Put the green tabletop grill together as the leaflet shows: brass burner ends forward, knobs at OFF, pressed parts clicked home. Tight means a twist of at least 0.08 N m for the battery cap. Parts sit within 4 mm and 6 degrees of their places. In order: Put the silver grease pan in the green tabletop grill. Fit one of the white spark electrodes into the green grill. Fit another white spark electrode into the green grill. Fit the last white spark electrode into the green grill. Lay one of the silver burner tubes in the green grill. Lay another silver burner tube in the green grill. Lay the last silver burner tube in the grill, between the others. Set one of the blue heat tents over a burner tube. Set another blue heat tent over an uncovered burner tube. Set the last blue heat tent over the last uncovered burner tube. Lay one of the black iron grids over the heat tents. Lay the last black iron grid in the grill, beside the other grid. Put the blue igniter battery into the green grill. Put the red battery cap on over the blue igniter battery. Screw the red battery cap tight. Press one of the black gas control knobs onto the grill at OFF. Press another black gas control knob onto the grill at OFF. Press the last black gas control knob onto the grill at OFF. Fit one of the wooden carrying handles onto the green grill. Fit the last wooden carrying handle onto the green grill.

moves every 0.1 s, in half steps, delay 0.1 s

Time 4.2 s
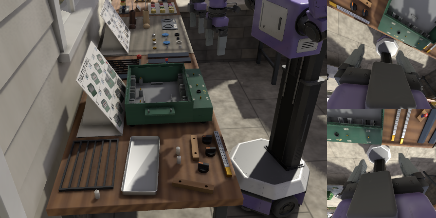C532 R539633627500600500470500595094e578556698 L548624540500600500470500595094e630549543

hold
R500494500 L500494500
R500480500e500482500 L500480500e500482500
R500462500e500464500 L500462500e500464500
R500448500e500448500 L500448500e500448500
R502446501e500444500 L502446501e500444500
R502456501e498452499 L502456501e498452499
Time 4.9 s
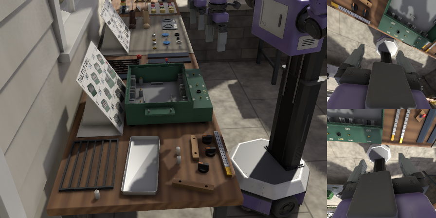C532 R539628627500600500470500595094e578551698 L548619540500600500470500595094e630544543

hold
L500490500
hold
hold
hold
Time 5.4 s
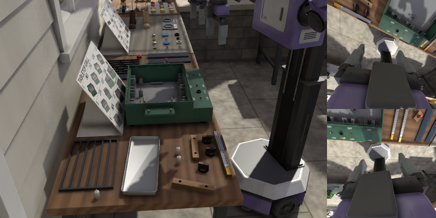C532 R539622627500600500470500595094e578545698 L549613540500600500470500595094e630538543

hold
B503500499
B510500495
B521500490
B532500485
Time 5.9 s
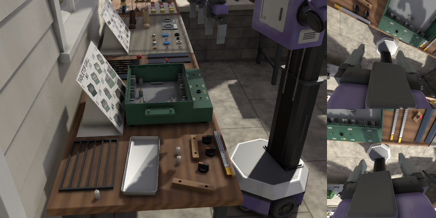C532 R538622628500600500470500596094e577545698 L546612540500600500470500596094e628538543

B542499480
B550499476
B557499474
L496500502 B562498472
B566498468
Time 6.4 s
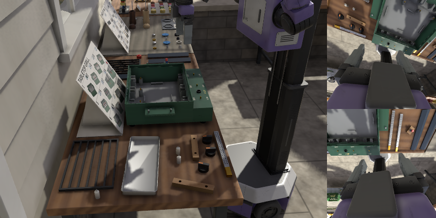C532 R513622630500600500478500598094e560545698 L514613542500600500478500598094e600538539

B568498469
B569498469
R499500502 B568498468
B565498470
B560498473
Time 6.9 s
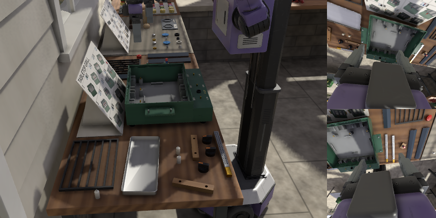C532 R478622638500600500490500600094e534545700 L469613551500600500490500599094e554538537

B553499476
R504498501 B545499480
B537499483
L507496497 B528499487
R506498499 B517500493
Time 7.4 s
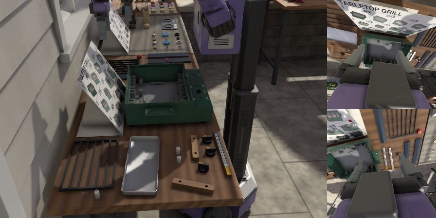C532 R455622646500600500498500600094e515545703 L439613560500600500498500600094e521538540

hold
hold
hold
L506498499
hold
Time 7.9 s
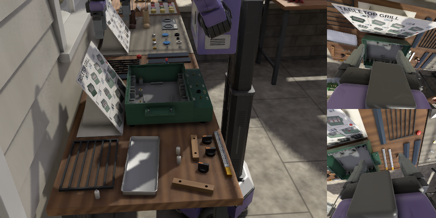C532 R454622647500600500499500600094e511545704 L437613561500600500499500600094e516538540

hold
hold
hold
hold
hold
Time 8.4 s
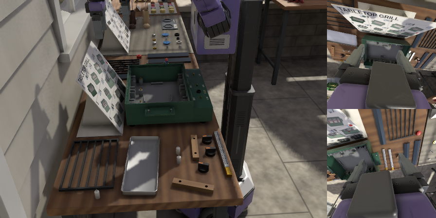C532 R453622647500600500499500600094e511545704 L437613561500600500499500600094e516538540

hold
R499504502500500500466 L500504497500502500460
R504522515 L507522480500514500460
R511544533 L518544458500528500460
R519574553 L529572429500544500470
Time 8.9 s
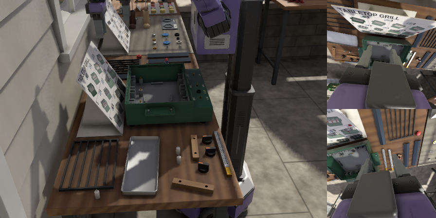C532 R454624648500600500499500600060e511545704 L437615559500600500503500600052e516538539

R523596571e503532557 L537594411500556500500
R526612580e502540563 L541608399500564500500
R526618583e502544563 L543614396500570500500
R526618583e502544558 L543614396500570500500
R527612582e501546553 L544614394500570500500
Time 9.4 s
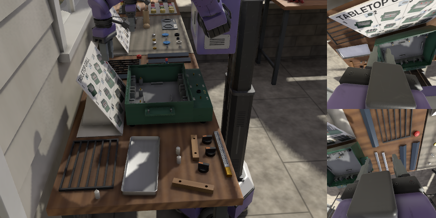C532 R458645663500600500499500600060e512551715 L444634540500600500543500590024e518543523

R524596569e503540544 L544614394500570500500
R519572553 L544614394500570500500
R512544531 L544614394499570502500e527580411
L544614394499570502500e531586416
R502506504 L544614394497570500500e535590421
